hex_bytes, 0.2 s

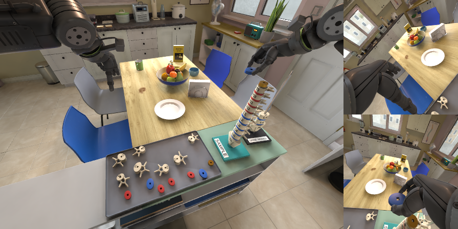R 270 207 434, -44 90 1, 3 0 100, 19, tips 13 17 105, 13 61 105, 5 38 54, -8 36 48, -18 35 43. L -189 228 398, 0 100 0, 14 0 -99, 81, tips 13 10 103, 18 -89 104, 3 -90 105, -11 -90 102, -24 -88 86. Base. Head -8 44. Camera 663, 0 70 72, 100 0 0

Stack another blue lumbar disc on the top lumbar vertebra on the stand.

5E3931674762805947F2B8008008008008008008008008008008008008008008008047FF800800800800000800800800800800800800800800800800800800800800800800800800800
